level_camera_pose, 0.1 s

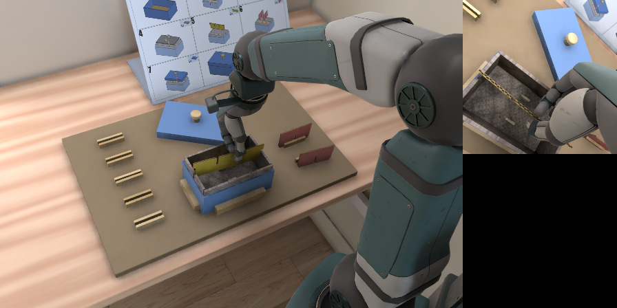R 52 681 573, 18 88 -45, -35 48 80, 0, tips 15 41 122, 19 52 108, 6 43 75. Base. Camera 777, 5 76 65, 100 -6 0
R513670393518588455465548580000t500500500i500500500m500500500 B500500500

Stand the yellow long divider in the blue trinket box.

R513671393518592464458540581000t500505498i500499500
